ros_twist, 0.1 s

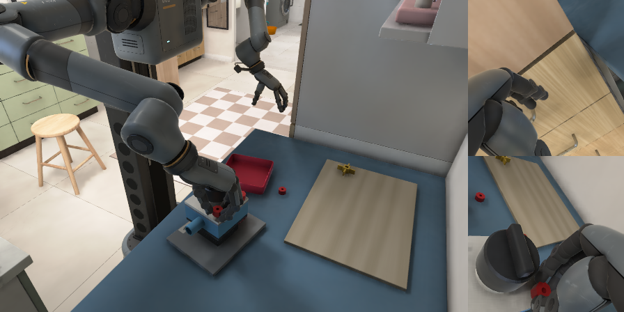R 491 -447 136, 0 0 -100, 85 53 0, 13, tips 16 31 123, 25 61 125, 6 61 124, -13 56 121. L 345 235 47, 1 0 -100, -100 0 -1, 96, tips 17 13 122, 29 -106 123, 6 -107 125, -18 -107 121. Camera 727 -861 580, -36 75 -56, 90 44 1

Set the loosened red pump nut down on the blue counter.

right_twist: {linear: {x: 0.023, y: -0.013, z: 0.065}, angular: {x: 0.00, y: 0.00, z: -0.08}}
right_gripper: {position: 0.000}
right_thumb: {thumb_x: 0.000, thumb_y: 0.000, thumb_z: 0.000}
right_index: {index_x: 0.000, index_y: 0.000, index_z: 0.000}
right_middle: {middle_x: 0.000, middle_y: 0.000, middle_z: 0.000}
right_ring: {ring_x: 0.000, ring_y: 0.000, ring_z: 0.000}
left_twist: {linear: {x: 0.000, y: 0.000, z: 0.000}, angular: {x: 0.00, y: 0.00, z: 0.00}}
left_gripper: {position: 0.096}
left_thumb: {thumb_x: 0.000, thumb_y: 0.000, thumb_z: 0.000}
left_index: {index_x: 0.000, index_y: 0.000, index_z: 0.000}
left_middle: {middle_x: 0.000, middle_y: 0.000, middle_z: 0.000}
left_ring: {ring_x: 0.000, ring_y: 0.000, ring_z: 0.000}
